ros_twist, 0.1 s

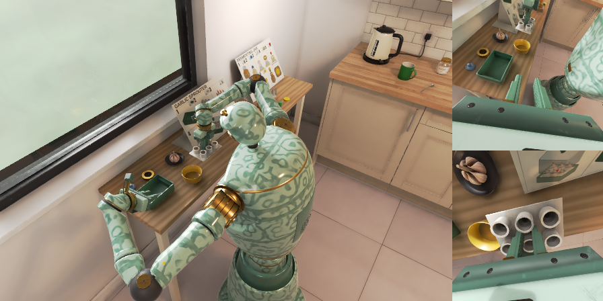R 465 -210 907, 0 0 -100, -12 -99 0, 17. L 404 246 1022, 3 -82 -58, -100 -4 -1, 26. Base. Camera -282 815 1983, 39 -64 -66, -85 -52 0

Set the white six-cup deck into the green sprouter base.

right_twist: {linear: {x: 0.062, y: 0.237, z: 0.009}, angular: {x: -0.06, y: -0.03, z: 0.14}}
right_gripper: {position: 0.011}
left_twist: {linear: {x: 0.000, y: 0.000, z: 0.000}, angular: {x: 0.00, y: 0.00, z: 0.00}}
left_gripper: {position: 0.026}
cmd_vel: {linear: {x: 0.000, y: 0.000}, angular: {z: 0.00}}
